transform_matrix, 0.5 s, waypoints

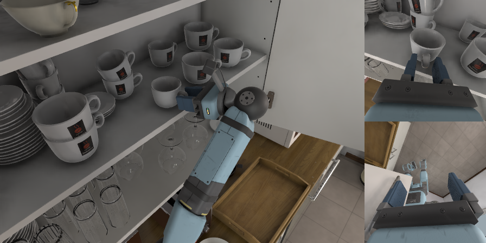R 591 -285 128, 0 0 -100, 0 -100 0, 94. L 496 582 322, 50 84 -21, 86 -51 -1, 36. Camera -68 591 714, 77 1 -64, -2 -100 -4
right matrix: 1.000 -0.002 0.000 0.591 -0.002 -1.000 0.000 -0.285 0.000 0.000 -1.000 0.128; gripper: 0.094
left matrix: 0.117 0.860 0.496 0.496 0.178 -0.509 0.842 0.582 0.977 -0.011 -0.213 0.322; gripper: 0.036

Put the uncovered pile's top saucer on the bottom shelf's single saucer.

right matrix: 1.000 -0.002 0.000 0.591 -0.002 -1.000 0.001 -0.286 0.000 -0.001 -1.000 0.129
left matrix: 0.434 0.765 0.476 0.456 0.084 -0.560 0.824 0.562 0.897 -0.318 -0.307 0.335
